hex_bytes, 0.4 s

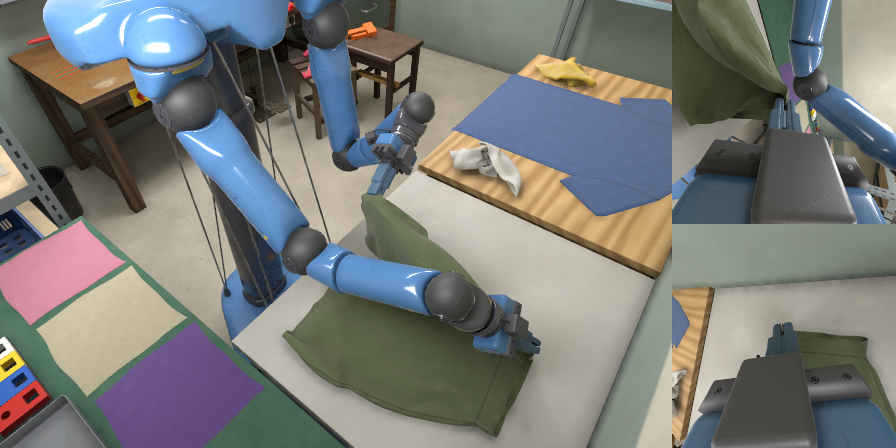R 327 730 388, 74 67 -2, -32 33 -89, 3. L 68 643 714, -47 44 -77, -62 -78 -8, 3. Base. Camera 1047, -2 72 69, 100 3 0

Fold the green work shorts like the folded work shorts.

7DC8C87D484B7FE7F9FFA8388A6921814782772FFA800800800
